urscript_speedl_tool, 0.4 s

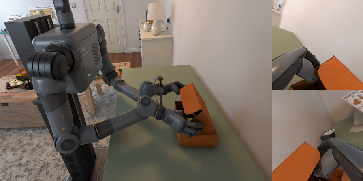R 220 493 517, 91 35 23, 24 0 -97, 44, tips 17 19 123, 26 78 124, 6 80 123, -15 75 121. L 243 490 727, 85 33 -41, -44 0 -90, 0, tips 17 -37 123, 24 -54 124, 6 -54 124, -13 -54 120. Base. Camera 1406, -3 53 85, 100 6 0

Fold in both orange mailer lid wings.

speedl(in_tool([-0.005, 0.137, -0.099, 0.35, -0.30, -0.17]), a=5) # right
rq_move(148) # right
set_thumb([0.000, 0.000, 0.000]) # right
set_index([0.000, 0.000, 0.000]) # right
set_middle([0.000, -0.005, 0.005]) # right
set_ring([0.000, 0.000, 0.000]) # right
speedl(in_tool([0.000, 0.000, 0.000, 0.00, 0.00, 0.00]), a=5) # left
rq_move(255) # left
set_thumb([0.000, 0.000, 0.000]) # left
set_index([0.000, 0.000, 0.000]) # left
set_middle([0.000, 0.000, 0.000]) # left
set_ring([0.000, 0.000, 0.000]) # left
set_base([0.000, 0.000, -0.002])
